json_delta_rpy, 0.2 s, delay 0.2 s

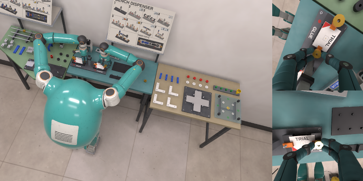R 467 -86 860, 0 -6 -100, 0 -100 6, 17, tips 0 -16 145, 12 17 146, -12 18 146. L 468 96 863, -5 -2 -100, 89 45 -5, 18, tips 0 18 146, 12 -17 146, -12 -17 147. Base. Camera -600 -367 2462, 49 -1 -87, 21 -97 13

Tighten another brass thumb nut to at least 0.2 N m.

{"right": {"position": {"x": 1.1, "y": -0.8, "z": 0.7}, "rotation": {"roll": 0.0, "pitch": 0.0, "yaw": -23.7}, "grip": 0.01, "thumb": {"thumb_x": 0.0, "thumb_y": 1.1, "thumb_z": -0.5}, "index": {"index_x": 0.0, "index_y": -1.9, "index_z": -0.9}}, "left": {"position": {"x": -0.2, "y": -1.8, "z": -0.1}, "rotation": {"roll": 0.0, "pitch": 0.0, "yaw": -24.9}, "grip": 0.01}}
